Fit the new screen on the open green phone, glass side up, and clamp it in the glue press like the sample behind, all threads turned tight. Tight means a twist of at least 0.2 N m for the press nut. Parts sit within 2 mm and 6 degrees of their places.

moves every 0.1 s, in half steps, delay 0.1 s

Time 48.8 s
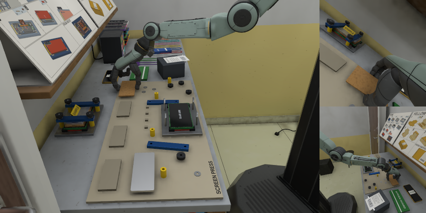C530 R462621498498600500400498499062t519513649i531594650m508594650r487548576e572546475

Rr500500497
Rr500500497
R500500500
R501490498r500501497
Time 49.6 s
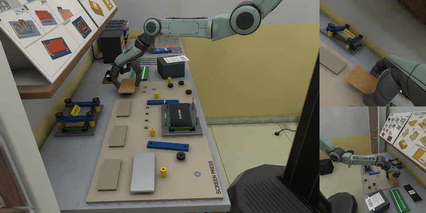C530 R464615495497600500400497499062t519514648i531594650m508595650r487550569e577550472

R544468447
R554474435
R563478425t500512499r500501499
R567482420
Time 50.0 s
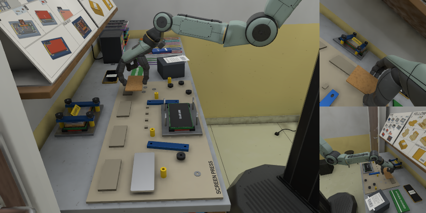C530 R474609484497600500400497499062t519514648i531594650m509595650r487550568e586557467

R569484419
R569486419
R567488420
R567488418
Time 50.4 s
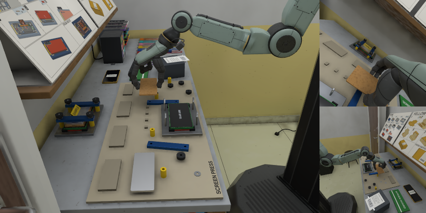C530 R491605463497600500400497499061t519514648i531594650m509595650r487551567e606565457

R567486418
R567490418
R567496420
R562512427
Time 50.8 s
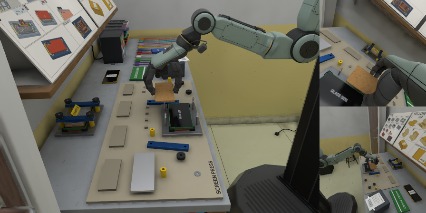C530 R506602445497600500400497499061t519514648i531594650m509595650r487551567e621568453

R553528437
R537540455
R521546473
R510542488
